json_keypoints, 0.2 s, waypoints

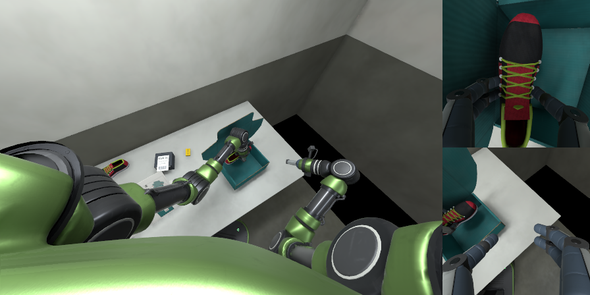R 477 -308 1102, 53 3 -85, 7 -100 0, 59, tips 0 -39 145, 12 37 147, -12 37 146. L 562 -14 932, 30 15 -94, -68 -66 -32, 48, tips 0 33 144, 12 -33 146, -12 -32 146. Base. Camera 99 11 1788, 49 9 -86, 18 -98 0
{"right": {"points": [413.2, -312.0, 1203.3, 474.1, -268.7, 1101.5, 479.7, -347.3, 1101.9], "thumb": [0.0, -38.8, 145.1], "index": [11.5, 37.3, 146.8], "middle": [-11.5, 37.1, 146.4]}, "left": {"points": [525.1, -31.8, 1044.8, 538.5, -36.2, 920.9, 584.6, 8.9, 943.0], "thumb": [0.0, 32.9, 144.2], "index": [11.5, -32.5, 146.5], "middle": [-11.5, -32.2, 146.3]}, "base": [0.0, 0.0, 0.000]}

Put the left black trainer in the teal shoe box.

{"right": {"points": [413.5, -312.1, 1203.1, 474.4, -268.6, 1101.3, 480.0, -347.6, 1101.8], "thumb": [0.0, -39.4, 145.1], "index": [11.5, 37.6, 146.8], "middle": [-11.5, 37.5, 146.5]}, "left": {"points": [524.7, -31.4, 1001.4, 543.4, -31.2, 880.0, 579.5, 4.1, 897.3], "thumb": [0.0, 7.9, 136.7], "index": [11.5, -9.7, 139.6], "middle": [-11.5, -10.7, 140.5]}}
